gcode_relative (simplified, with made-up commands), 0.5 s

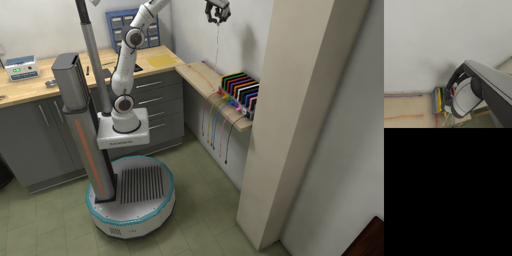R 643 164 1313, 8 12 -99, 97 -23 5, 1, tips 25 51 156, 26 82 158, 9 64 89, -15 61 79, -31 59 72. Base. Camera 241 -1273 1728, 13 78 -61, 98 -18 -1

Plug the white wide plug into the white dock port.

G91 G1 X21.4 Y55.2 Z-1.1 A-0.2 B-0.3 C8.4 S0.0
